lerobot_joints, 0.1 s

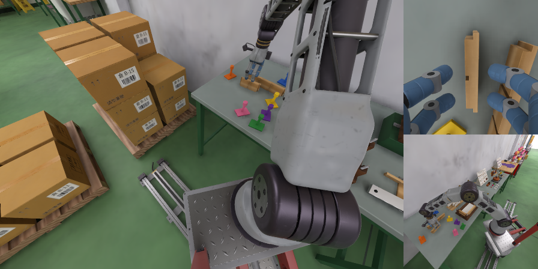R joints 21 44 81 0 55 25, 902 -239 82, 0 0 -100, 68 -73 0, 38, tips 18 -27 147, 18 27 147, -18 27 147, -18 -27 147. Torso joints 381. Base. Camera 292 175 519, 54 -12 -83, -21 -98 0
{"j1.pos": 21.4, "j2.pos": 44.2, "j3.pos": 80.9, "j4.pos": 0.0, "j5.pos": 55.0, "j6.pos": 25.5, "grip.pos": 30, "thumb_x.pos": 18.5, "thumb_y.pos": -26.9, "thumb_z.pos": 146.9, "index_x.pos": 18.4, "index_y.pos": 27.1, "index_z.pos": 146.6, "middle_x.pos": -18.4, "middle_y.pos": 26.9, "middle_z.pos": 146.8, "ring_x.pos": -18.4, "ring_y.pos": -26.8, "ring_z.pos": 146.7, "t1.pos": 380.8, "forward.pos": 0.0, "left.pos": 0.0, "turn_left.pos": 0.0}

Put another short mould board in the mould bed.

{"j1.pos": 21.7, "j2.pos": 44.6, "j3.pos": 81.4, "j4.pos": 0.3, "j5.pos": 53.9, "j6.pos": 26.0, "grip.pos": 30, "thumb_x.pos": 18.5, "thumb_y.pos": -27.0, "thumb_z.pos": 146.8, "index_x.pos": 18.4, "index_y.pos": 27.2, "index_z.pos": 146.5, "middle_x.pos": -18.4, "middle_y.pos": 27.0, "middle_z.pos": 146.8, "ring_x.pos": -18.4, "ring_y.pos": -26.9, "ring_z.pos": 146.7, "t1.pos": 380.8, "forward.pos": -0.2, "left.pos": -0.2, "turn_left.pos": 0.0}
